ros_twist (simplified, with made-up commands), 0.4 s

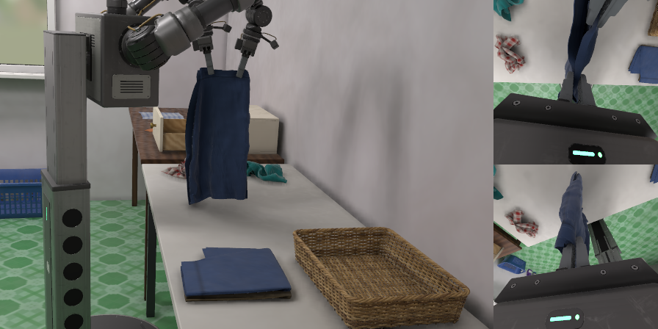R 466 -66 489, -22 13 -97, -43 -90 -2, 4. L 379 -15 492, 21 -9 -97, -43 -90 0, 11. Base. Camera -469 -1823 666, 47 85 -24, 88 -47 6

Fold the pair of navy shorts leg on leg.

right_twist: {linear: {x: -0.021, y: -0.006, z: 0.000}, angular: {x: 0.03, y: 0.04, z: -0.32}}
right_gripper: {position: 0.004}
left_twist: {linear: {x: -0.002, y: 0.020, z: 0.004}, angular: {x: 0.02, y: 0.03, z: -0.32}}
left_gripper: {position: 0.008}
cmd_vel: {linear: {x: 0.000, y: 0.000}, angular: {z: 0.000}}
